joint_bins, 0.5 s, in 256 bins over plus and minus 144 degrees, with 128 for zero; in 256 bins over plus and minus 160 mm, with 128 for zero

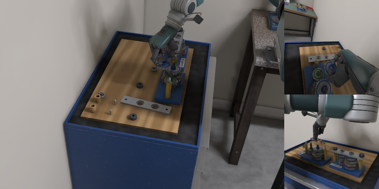R joints 81 64 -95 120 82 -41 15, 454 -95 134, -12 15 -98, 70 71 3, 7, tips 18 31 107, 18 62 109, 7 45 62, -10 43 55, -22 42 50. Torso joints 862. Base. Camera 334 950 831, 14 -77 -62, -98 -21 3

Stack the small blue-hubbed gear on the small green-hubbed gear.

128 128 127 132 121 126 134 0 128 128 128 128 128 128 128 128 128 128 128 128 128 128 128 128 128 128 128
